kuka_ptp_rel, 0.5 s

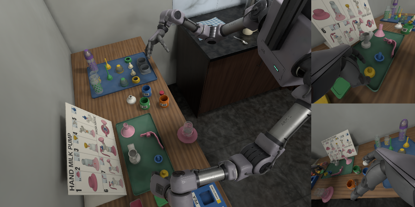R joints 26 38 106 78 -82 45, 552 -277 1073, -13 81 -57, 98 2 -19, 96, tips 15 -12 123, 26 105 124, 5 106 125, -16 106 122, -40 102 103. L joints 35 25 66 59 -83 -17, 597 350 872, -22 -45 -87, -94 33 6, 27, tips 15 -17 124, 23 -75 125, 5 -44 74, -11 -40 66, -27 -38 59. Torso joints 454. Base. Camera 593 592 1733, 0 -61 -79, -99 9 -7

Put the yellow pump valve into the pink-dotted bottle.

L: PTP_REL {A1 -2.53, A2 -1.20, A3 0.67, A4 -1.02, A5 2.78, A6 0.25}
L: GRIP(30.7)
L: SET_thumb({thumb_x -0.2, thumb_y 1.0, thumb_z 0.0})
L: SET_index({index_x 0.5, index_y -1.2, index_z 0.4})
